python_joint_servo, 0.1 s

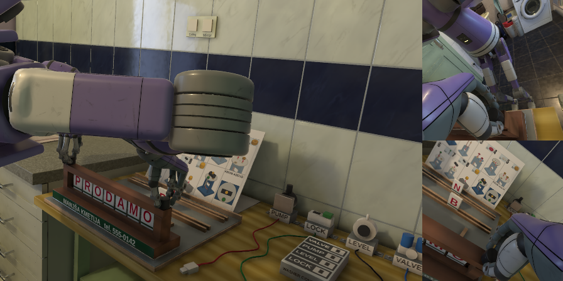R joints 130 68 -114 141 46 -72 85, 426 -200 142, 0 1 -100, 100 -5 0, 22, tips 15 28 124, 24 65 125, 6 65 125, -10 43 55. L joints 126 48 -110 92 130 -91 -115, 426 204 141, 0 -1 -100, 89 45 0, 21, tips 17 -28 124, 23 -64 125, 6 -64 124, -10 -43 56. Torso joints 414. Base. Camera -95 -699 446, 79 58 -21, 61 -79 11
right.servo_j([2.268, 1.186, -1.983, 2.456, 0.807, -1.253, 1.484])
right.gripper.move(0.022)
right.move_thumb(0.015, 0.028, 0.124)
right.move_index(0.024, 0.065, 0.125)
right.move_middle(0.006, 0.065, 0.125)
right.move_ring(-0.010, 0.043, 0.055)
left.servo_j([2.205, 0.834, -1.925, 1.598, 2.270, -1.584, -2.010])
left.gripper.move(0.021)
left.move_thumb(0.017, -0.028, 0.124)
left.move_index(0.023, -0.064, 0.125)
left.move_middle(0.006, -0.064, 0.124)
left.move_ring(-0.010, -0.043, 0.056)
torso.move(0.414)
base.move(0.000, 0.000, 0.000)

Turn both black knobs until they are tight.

right.servo_j([2.220, 0.954, -1.928, 2.414, 0.903, -1.659, 2.070])
right.gripper.move(0.007)
right.move_thumb(0.016, 0.036, 0.122)
right.move_index(0.024, 0.062, 0.124)
right.move_middle(0.006, 0.062, 0.124)
right.move_ring(-0.010, 0.042, 0.056)
left.servo_j([2.205, 0.702, -1.930, 1.592, 2.137, -1.775, -2.349])
left.gripper.move(0.006)
left.move_thumb(0.016, -0.043, 0.120)
left.move_index(0.023, -0.059, 0.123)
left.move_middle(0.006, -0.058, 0.122)
